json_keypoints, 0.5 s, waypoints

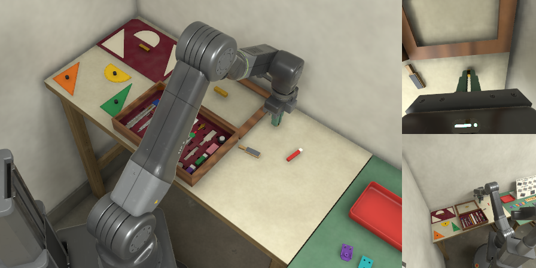R 571 312 19, 0 0 -100, 82 57 -1, 6. Base. Camera 109 -518 1148, 16 59 -79, 97 -25 0
{"arm": {"points": [571.3, 312.6, 139.4, 559.9, 304.5, 19.5, 581.5, 319.6, 19.4]}, "base": [0.0, 0.0, 0.000]}

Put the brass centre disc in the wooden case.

{"arm": {"points": [471.0, 292.1, 199.5, 461.1, 286.3, 79.6, 481.2, 289.0, 79.6]}, "base": [-0.2, 0.1, 0.000]}
